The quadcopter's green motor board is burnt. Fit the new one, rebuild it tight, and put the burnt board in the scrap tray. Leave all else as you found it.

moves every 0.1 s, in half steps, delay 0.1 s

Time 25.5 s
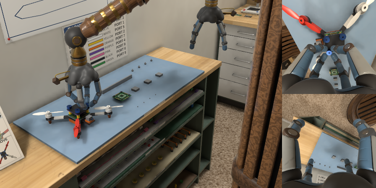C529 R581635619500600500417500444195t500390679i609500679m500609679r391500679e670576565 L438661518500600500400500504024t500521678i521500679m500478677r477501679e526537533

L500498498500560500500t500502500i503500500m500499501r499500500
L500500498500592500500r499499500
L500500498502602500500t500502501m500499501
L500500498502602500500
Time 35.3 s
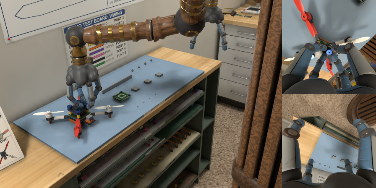C529 R581635619500600500417500444195t500390679i609500679m500609679r391500679e670576565 L438661519500600499592500539028t500524679i524500679m500476679r477500679e541581503

L498500498502606500500
L498500498502606498500
L498500496502608498500
L498500496502608500500e476544437
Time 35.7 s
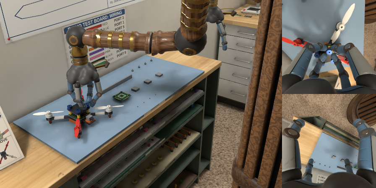C529 R581635619500600500417500444195t500390679i609500679m500609679r391500679e670576565 L438661519500600500591500459028t500524679i524500679m500476679r477500679e538592488

L498500496502608500500
L500500498502608500500e471534441
L500500496502608498500
L498500496502608498500e468522451
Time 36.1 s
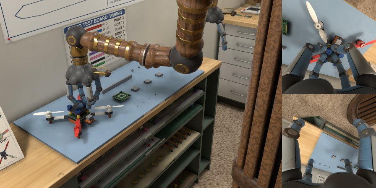C529 R581635619500600500417500444195t500390679i609500679m500609679r391500679e670576565 L438661519500600500541500409028t500524679i524500679m500476679r477500679e534598478

L498502496502606500500
L500500498502606500500
L500500496502604500500e479510472
L498500496502602500500
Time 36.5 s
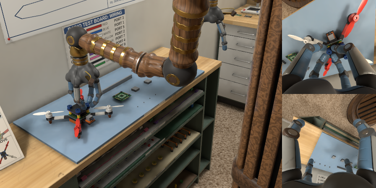C529 R581635619500600500417500444195t500390679i609500679m500609679r391500679e670576565 L438661519500600500461500408028t500524679i524500679m500476679r477500679e527603466

L498498498502602500500
L498498496502602500500
L500500496502600500500e487504489
L500500496500598500500
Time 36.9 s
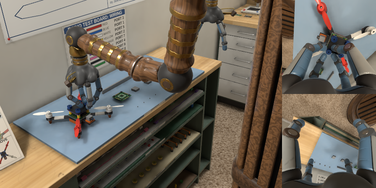C529 R581635619500600500417500444195t500390679i609500679m500609679r391500679e670576565 L438661519500600500404500471028t500524679i524500679m500476679r477500679e523605459

L500498498500598500500
L500498498502584500500t500495500i496500500m500505500r504500500
L498500496502548500500t500494500i495500500r505500500
L498500496502516500500t500494500m500505500r505500500
